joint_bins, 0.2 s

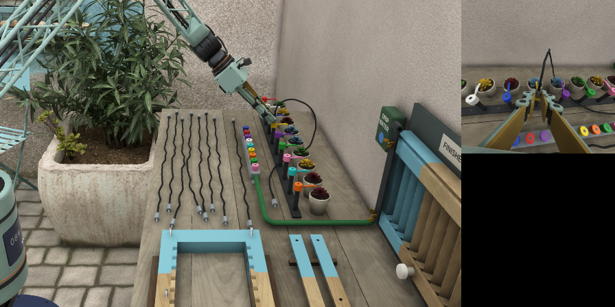R joints -33 41 98 -81 30 114, 941 389 118, 70 -14 -70, -20 -98 -1, 14. Torso joints 38. Base. Camera 659 -1165 756, 9 89 -45, 100 -7 5

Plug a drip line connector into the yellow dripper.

128 128 128 128 128 128 0 128 128 128 128
